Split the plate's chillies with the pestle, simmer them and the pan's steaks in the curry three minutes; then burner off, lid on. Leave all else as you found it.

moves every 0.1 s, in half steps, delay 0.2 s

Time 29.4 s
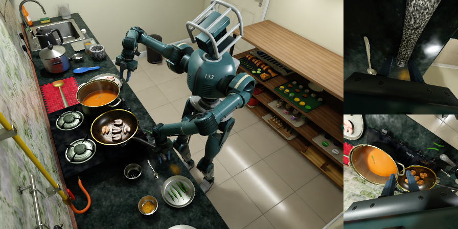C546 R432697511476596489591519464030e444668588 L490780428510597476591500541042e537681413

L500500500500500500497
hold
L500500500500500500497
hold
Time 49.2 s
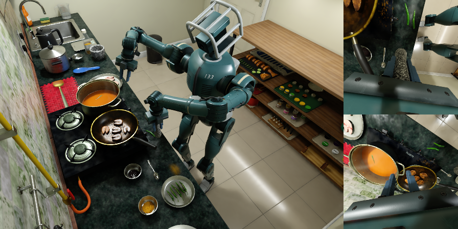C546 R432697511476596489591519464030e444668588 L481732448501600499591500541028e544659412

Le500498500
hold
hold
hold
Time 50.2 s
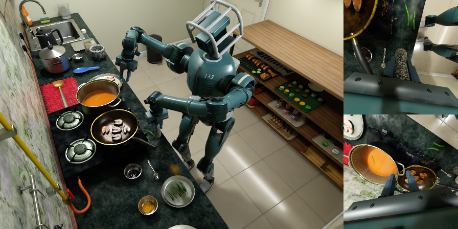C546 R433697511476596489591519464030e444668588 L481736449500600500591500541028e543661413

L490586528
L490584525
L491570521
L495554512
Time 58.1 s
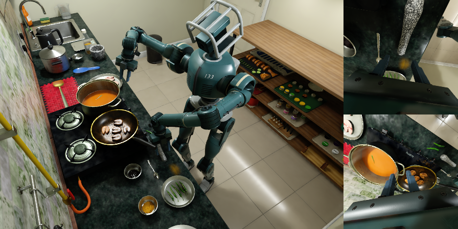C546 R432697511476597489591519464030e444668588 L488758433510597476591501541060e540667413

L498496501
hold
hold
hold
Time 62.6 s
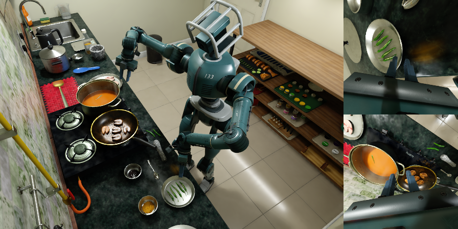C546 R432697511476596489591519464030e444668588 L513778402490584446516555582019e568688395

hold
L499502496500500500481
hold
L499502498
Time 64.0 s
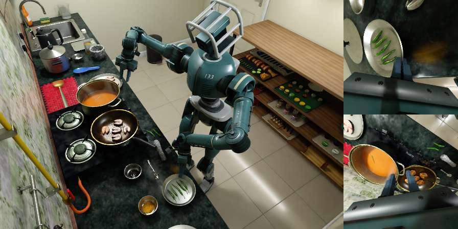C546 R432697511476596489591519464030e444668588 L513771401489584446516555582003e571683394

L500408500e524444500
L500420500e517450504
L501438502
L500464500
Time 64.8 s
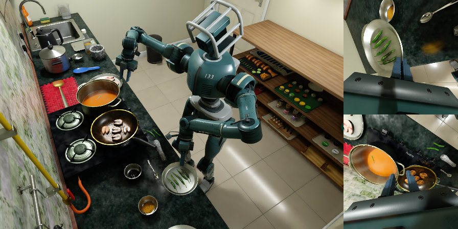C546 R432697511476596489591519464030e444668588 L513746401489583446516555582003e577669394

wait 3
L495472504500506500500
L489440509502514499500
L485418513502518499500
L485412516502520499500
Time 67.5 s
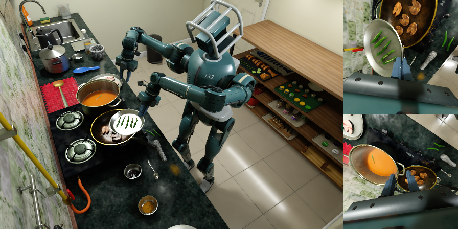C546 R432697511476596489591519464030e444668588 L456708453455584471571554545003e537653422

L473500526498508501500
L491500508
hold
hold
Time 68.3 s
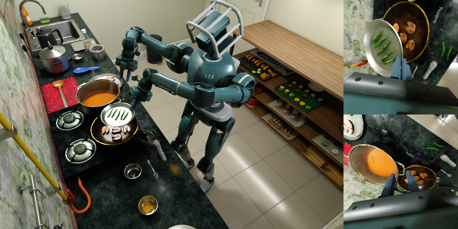C546 R432697511476596489591519464030e444668588 L448709461451583474574555538004e532654427

L500500500500500500500 B498492497
B497487496
B496482494
B495478493
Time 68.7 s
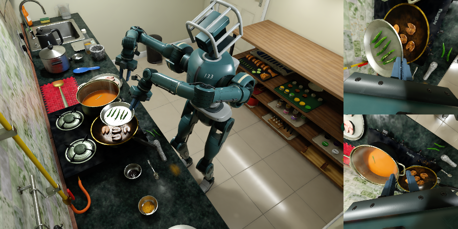C546 R431697513476596489591519463030e443668592 L446709463450583475574555538004e530654430

B495474492
B494471492
B493468490
B492467489
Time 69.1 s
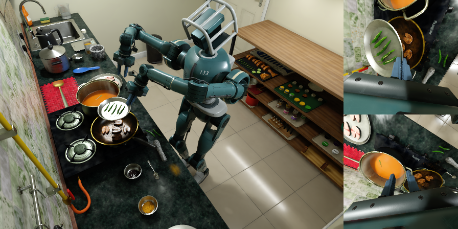C546 R426697525476596490590519461030e439668603 L440709474450583476575555536003e522654440

B492465489
B492463489
B492462488
B491461488
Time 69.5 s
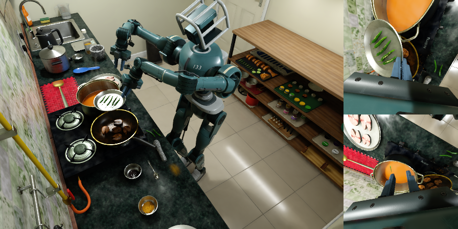C546 R418697542475596491589519459030e434668620 L431709491449583477576555534003e512654454

B491462488
L501498502 B492463488
B492464489
B493466490
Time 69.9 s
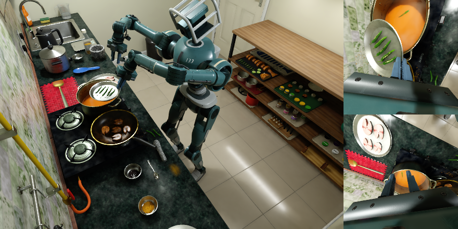C546 R410697562475596491588519455030e429668639 L421709510449583479577555531003e501654471

B493469490
B494472491
B494475492
B495479494
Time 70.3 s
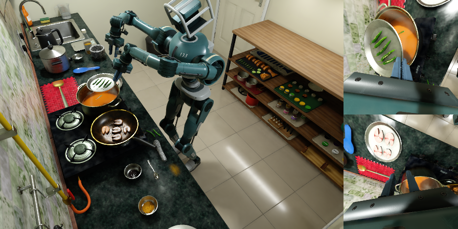C546 R404697579475597492586518453030e425668655 L413709527448583481578555528003e492654484

B496483495
B498487496
B498491497
hold
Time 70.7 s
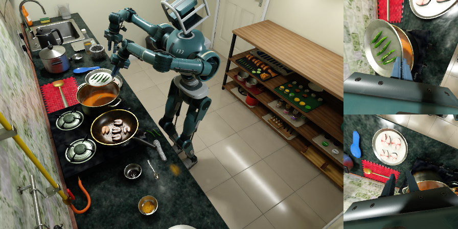C546 R401697589475596493585519451030e423668664 L409709537448583482579555527003e488654492

hold
hold
hold
hold
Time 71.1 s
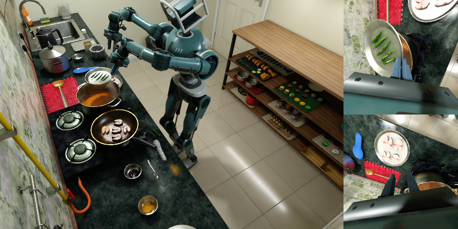C546 R400697591475596493585519451030e423668665 L408708539448583482579555527004e487654493

hold
hold
hold
hold
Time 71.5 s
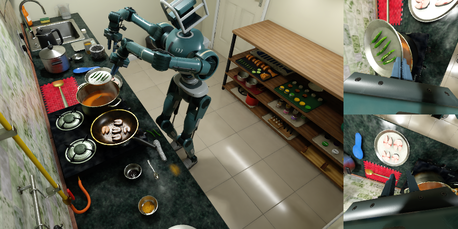C546 R400697591475596493585519451030e423668665 L408709539448583482579555527003e487654493

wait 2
L498524494503498500500
L494544490507498499500
L495534491517498498500
L497510497527500498500
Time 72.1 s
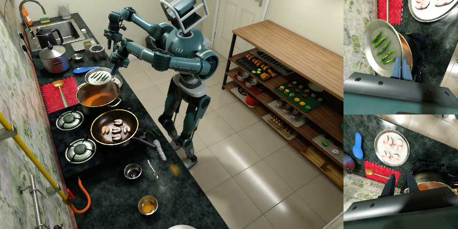C546 R400697591475596493585519451030e423668665 L408712538448584483579555528003e487657492

L501498502533500498500
L501496502536500498500
L501496502536500498500
L500496500536500498500
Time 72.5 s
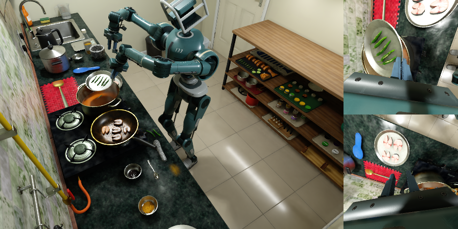C546 R400697591475596493585519451030e423668665 L408715538450587500580546539004e489663484

L500496500533500498500
L499496496533500498500
L499498490534500497500
L498498486536500498500
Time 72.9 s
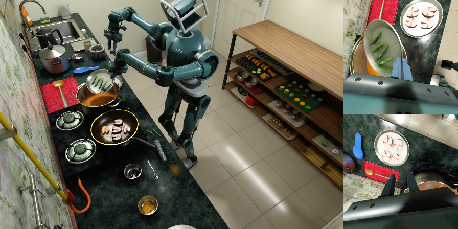C546 R400697591475596493585519451030e423668665 L408714538452585522581533549003e492670477

L497498481536500498500
L499498480533500498500
L499498480533500498500
L499496480536500498500
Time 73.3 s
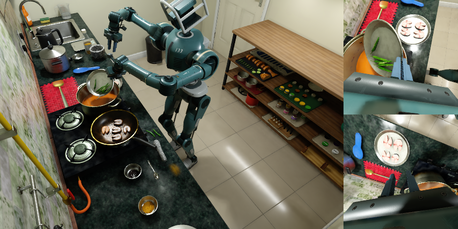C546 R400697591475596493585519451030e423668665 L407714534454577544581517556003e496680471

L497496479536500498500
L497496476534500497500
L497494476534500497500
L498494473536500498500
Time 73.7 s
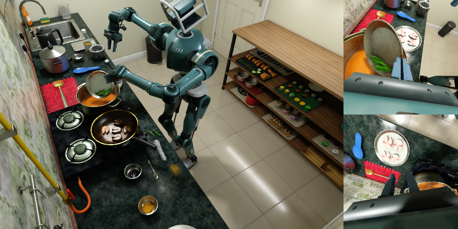C546 R400697591475596493585519451030e423668665 L407713530456565562582500558003e500690468

L499494472536500498500
L499494472534500497500
L498492470534500497500
L496492471533500498500
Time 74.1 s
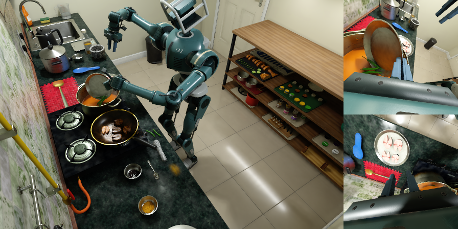C546 R400697591475596493585519451030e423668665 L406712524457547577581483556003e502699467

L497494476530500498500
L499494480526500499500
hold
L499498496
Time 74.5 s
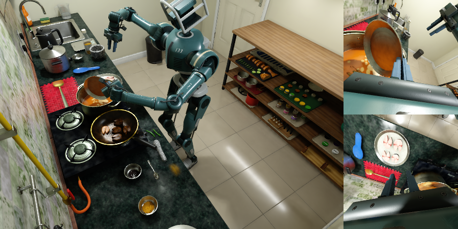C546 R400697591475596493585519451030e423668665 L406710518458529586581469550003e503706469

L500498500500500500500
hold
hold
hold
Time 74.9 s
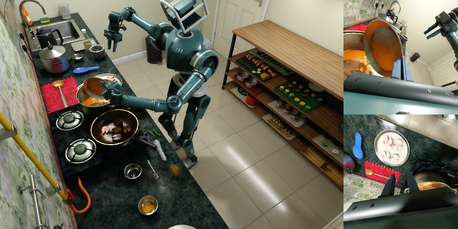C546 R400697591475596493585519451030e423668665 L405710518458526587581467549003e503706469

hold
L500500500
hold
hold
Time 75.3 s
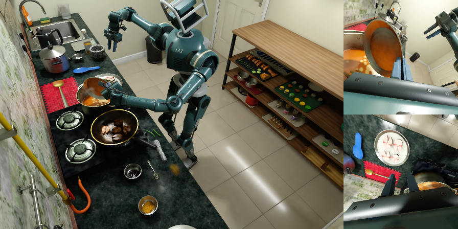C546 R400697591475596493585519451030e423668665 L405710517458527587581467549003e503706469

hold
hold
L501496510490500501500
L503492521479500503500
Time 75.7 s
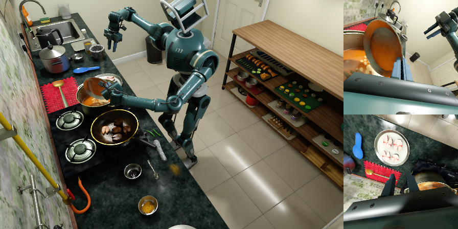C546 R400697591475596493585519451030e423668665 L405710517458527587581467549003e503706469

L503488531466500503500
L503486537457500505500
L503482540454502505500
L504484539454502505500
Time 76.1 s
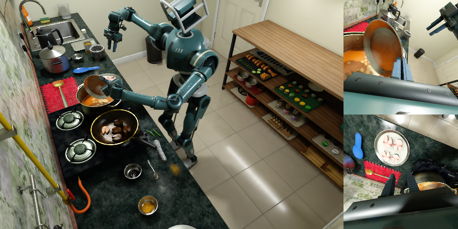C546 R400697591475596493585519451030e423668665 L406708522458542580581478554003e502698467

L503482537454500505500
L502480533453498504500
L502480530453500504500
L504480529453500504500
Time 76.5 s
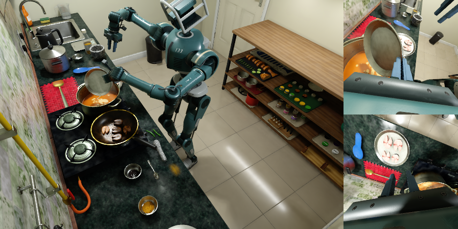C546 R400697591475596493585519451030e423668665 L407705530456565562582501558003e498683469

L506480522454500505500
L513480509456498504500e492424528
L536484474465494499500
L557488437476488494500
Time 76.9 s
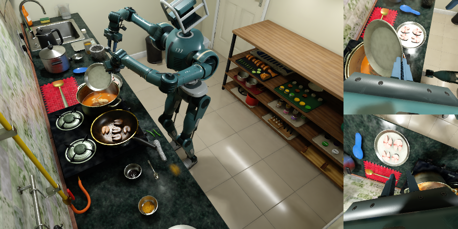C546 R400697591475597493585519451030e423668665 L408701535453581536581523554004e495667475

L569494414486486493500
L569498411491486492500
L569500411492484491500
L569500411493484492500
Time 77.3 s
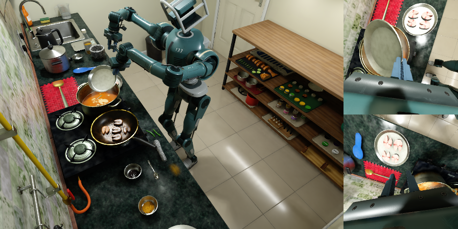C546 R400697591475596493585519451030e423668665 L420699522454587519577529556004e507661467

L570500410493484492500
L569498409493484492500e577494467
L569498411493486492500
L569498411492484494500
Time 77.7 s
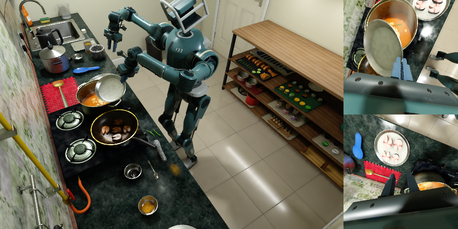C546 R400697591475597493585519451030e423668665 L434699503457590509572528564004e522660458

L569500411492484494500
L569500411492484494500
L569498411492484494500
L569498411490484495500e573508492
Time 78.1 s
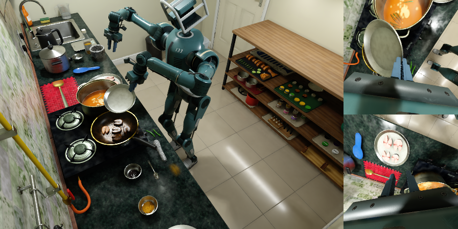C546 R400697591475597493585519451030e423668665 L449698484461592499565528570004e539662453

L567498413490486495500e570510495
L567498413490484495500e567514498
L569498411492484497500e564516500
L570498413492484497500
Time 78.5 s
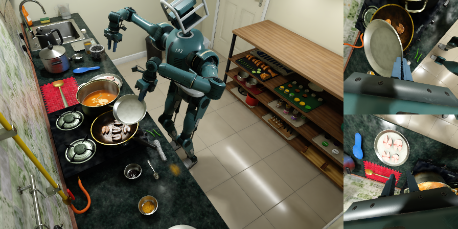C546 R400697591475596493585519451030e423668665 L463698465465593489558531575003e554665451

L570496413490484495500
L569496411490484495500
L567496413492484497500
L569498411490484498500
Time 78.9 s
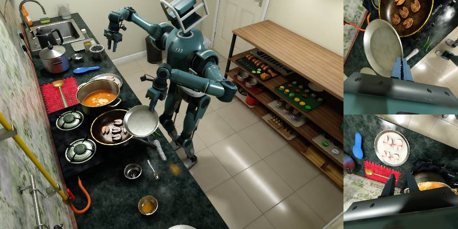C546 R400697591475596493585519451030e423668665 L478698446470593480550534580003e567669452

L570498413490484498500
L569500414490484498500
L562518419489484496500
L556542427489484496500
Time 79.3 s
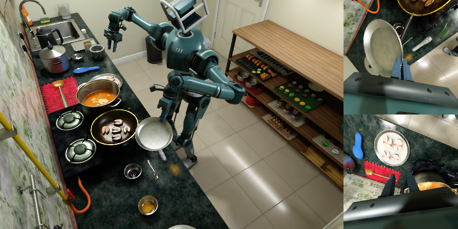C546 R400697591475596493585519451030e423668665 L492697426474592470541538583003e577674454

L541572446490484498500
L525592465492486499500
L519604476492488499500
L516602478492488499500
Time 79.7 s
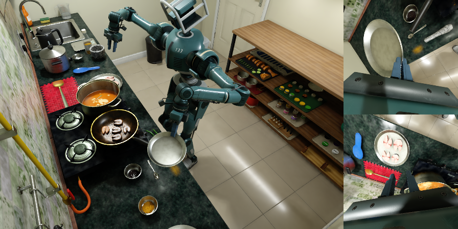C546 R400697591475596493585519451030e423668665 L503709413480590461532543584003e583680456

L517604477492488499500
L517604477492490499500
L519602479492490499500
L517602477490488501500
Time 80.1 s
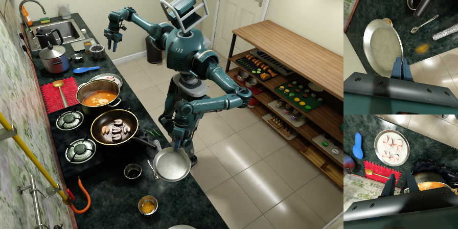C546 R400697591475596493585519451030e423668665 L506731408484588455525548584003e586683457

Re501500502 L517602477490488501500e486506493
L516604478493490501500e478504490
L511598482494494502500
L509598492497496500500
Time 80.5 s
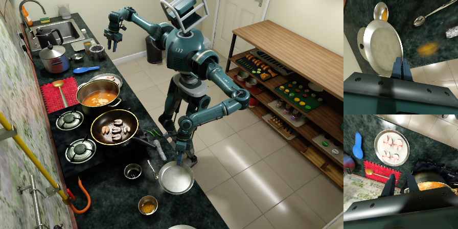C546 R400697591475596493585519451030e423668665 L510754403488585448518553583003e583685456

L503582497
L500566500
L500546500
L500532500
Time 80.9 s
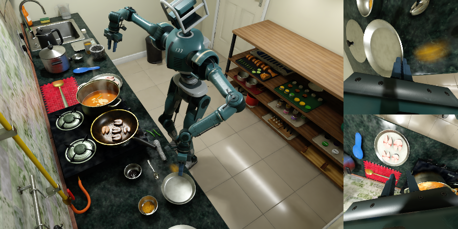C546 R400697591475596493585519451030e423668665 L511773401489584447516554582003e577688453

L500514500
hold
L501500502498500501500
hold
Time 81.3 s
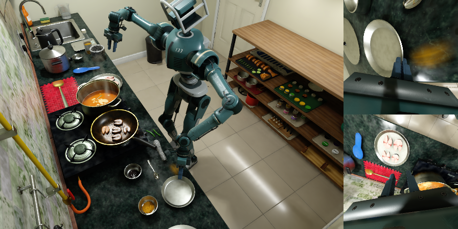C546 R400697591475596493585519451030e423668665 L512779401490584446516555582004e575690453

L500500500
L500500500502500499516
hold
hold
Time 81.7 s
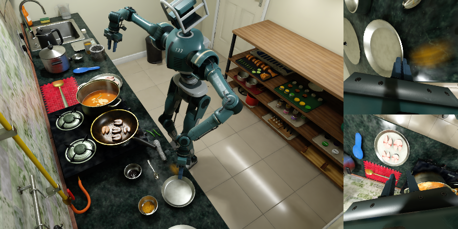C546 R400697591475596493585519451030e423668665 L512779401489583446516555582004e575690453

hold
L501500504
L502484514500498500500
L505462524500498500504
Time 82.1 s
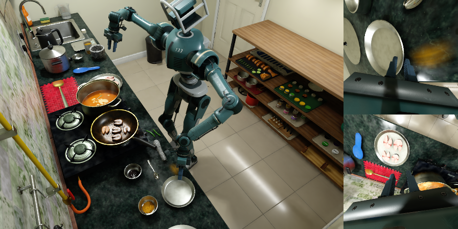C546 R400697591475596493585519451030e423668665 L512778401490584446516555582019e575689453

L506440532
L507430536500500500506
L506424537
L507422536500500500503
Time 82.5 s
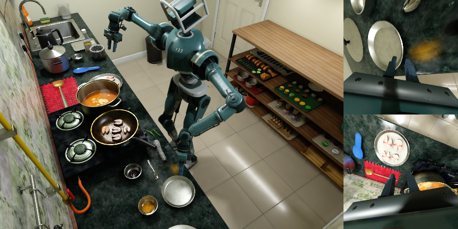C546 R400697591475596493585519451030e423668665 L513769407490584446515555582027e583687456

L506430532
L504448523
L500472513
hold
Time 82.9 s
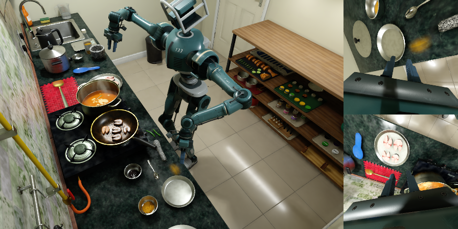C546 R400697591475596493585519451030e423668665 L514754414490583446515555582030e590686460

hold
hold
hold
hold
hold
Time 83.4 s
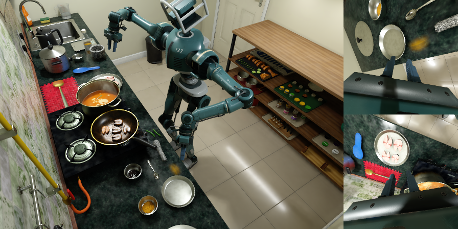C546 R400697591475596493585519451030e423668665 L514751415490583446515555582030e590686460

L488486508506504495505
L475468514513510491514
L459448520521518487500
L450438525527522485511
L444432530529524485500e442472476
